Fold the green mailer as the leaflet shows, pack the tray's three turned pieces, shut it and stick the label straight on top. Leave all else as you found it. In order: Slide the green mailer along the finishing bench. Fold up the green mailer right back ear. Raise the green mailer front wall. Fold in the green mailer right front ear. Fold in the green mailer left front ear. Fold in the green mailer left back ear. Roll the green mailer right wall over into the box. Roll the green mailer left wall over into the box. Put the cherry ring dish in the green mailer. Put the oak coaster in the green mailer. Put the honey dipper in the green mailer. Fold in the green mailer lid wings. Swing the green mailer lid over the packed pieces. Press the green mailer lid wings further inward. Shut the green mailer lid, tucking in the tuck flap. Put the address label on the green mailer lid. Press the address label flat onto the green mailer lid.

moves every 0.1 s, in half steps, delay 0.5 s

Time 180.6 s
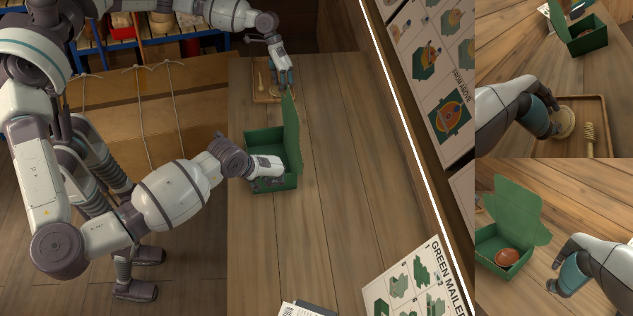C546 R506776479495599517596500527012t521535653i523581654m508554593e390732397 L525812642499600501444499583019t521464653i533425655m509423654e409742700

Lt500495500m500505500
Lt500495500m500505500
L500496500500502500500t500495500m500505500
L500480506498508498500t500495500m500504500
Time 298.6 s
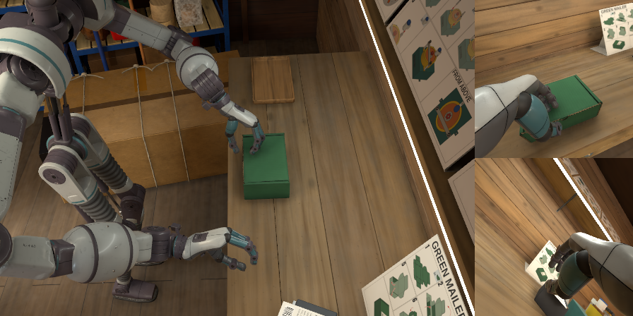C546 R493791421574562474565424505028t521534653i533582655m509582654e357711383 L489798538496594465400495500034t522467652i533413654m509411653e422771662

R526522442512516495500
R519516461510512495500 Lm500497501
R509508479
R502504496 Lm500496501
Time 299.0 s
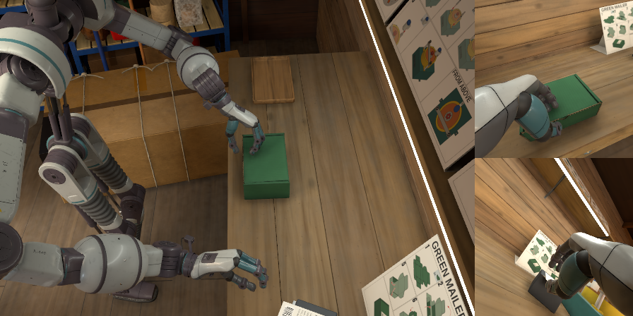C546 R499796407574561472561422489028t521534653i533582655m509582654e361716385 L489798538495594465400495500034t522467652i533413654m509412653e422771662

hold
hold
R522508492500502502500i500498500m500498500 L500482500t500504501m500498501
R541516483500504502500t500504500i500496500m500495500 L500462500i500498501m500499501
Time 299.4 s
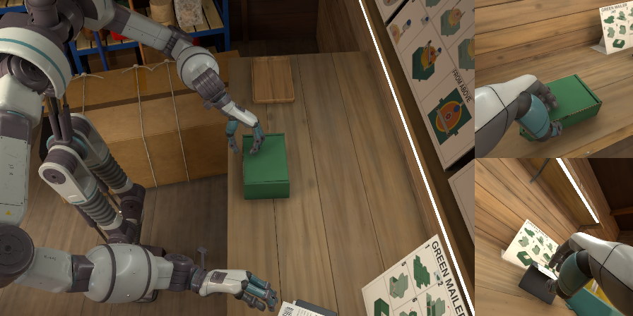C546 R504800396573561470556421476028t521533653i533582655m509582654e363720386 L489798538495594465400495500034t522467652i533413654m509411653e422771662

R549518480 L500448498t500498500i500500501m500502500
R543514481i500497500 L498452498t501490498i500504499m500505499
R535508483t500500501i500499500m501500500e527512508 L498468500t500501500i500501500m500502500
R527502486500502500500t500504499i500497499m500497499 Lm500502501
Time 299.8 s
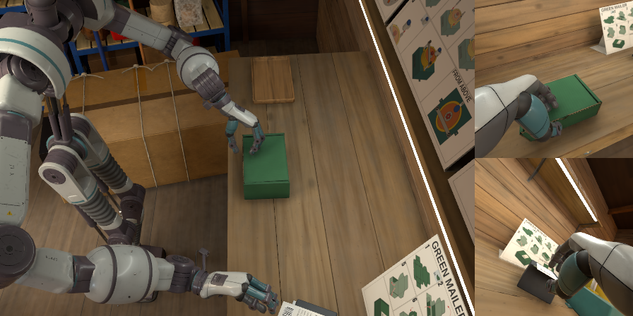C546 R505801396573561470557421476027t521533653i533581655m509582654e364721386 L489798538495594465400495500036t522468652i533413654m509409654e423771662

R516500493t500500501i500499500m500499500
Rt500502500 Lm500501500
Rt501508498i500497499m500497499
Rt500501500i500501500m500501500
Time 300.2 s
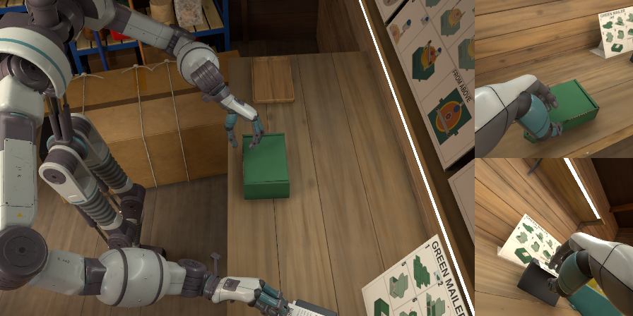C546 R514804392572562469557421475020t521537653i533577655m509578654e370726389 L489788538496594465400495500030t522464652i533415654m509412654e426769661

hold
hold
Rt499500500i500499500m500499500
Rt500505500i500496500m500496500
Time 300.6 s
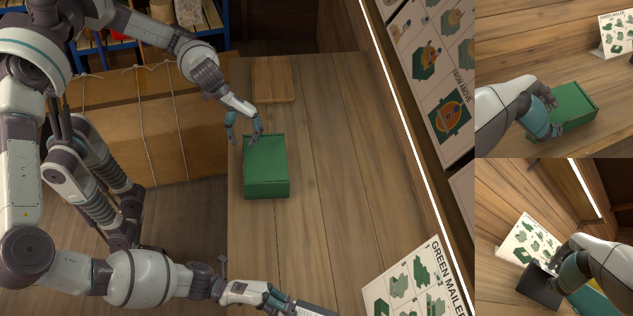C546 R516804391572562468556421475014t522541653i533575654m509576654e372726389 L489788538495594465400495500037t522470653i533413655m509413654e426769661

Ri500496500
Rt500504500i500496500m500496500
Rt500504500i500495500m500496500
Rt500504500i501500500m500501500
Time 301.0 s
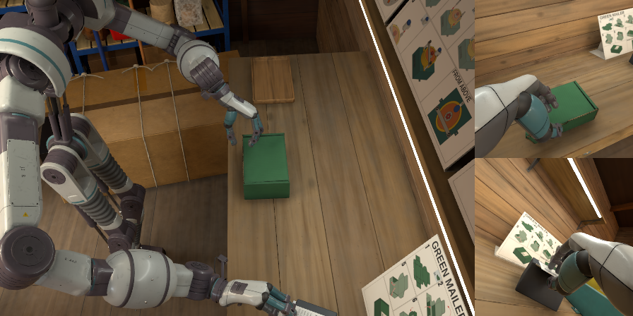C546 R516804391572562468556421475015t521540653i533576654m509576654e372726389 L489788538495594465400495500037t522470653i533413655m509413654e426769661

Rt500504500i500501500
Rt500505500
Rt500501500i499498500m500499500
Rt500503499i499496499m500497500
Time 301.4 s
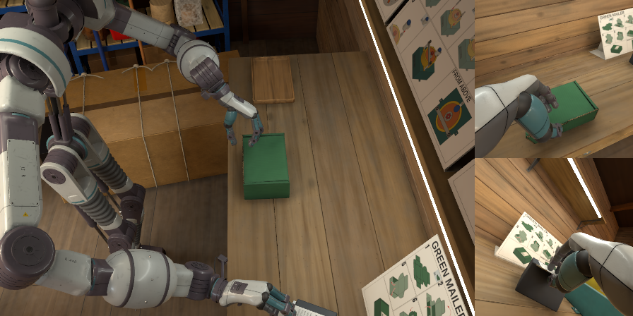C546 R516804391572562468556421475006t521545653i534572655m509572655e372726389 L489788538495594465400495500037t522470653i533413655m509413654e426769661

Rt501506497i499494498m499496498
Rt501507497
Rt501508497i499495498m500496498
hold
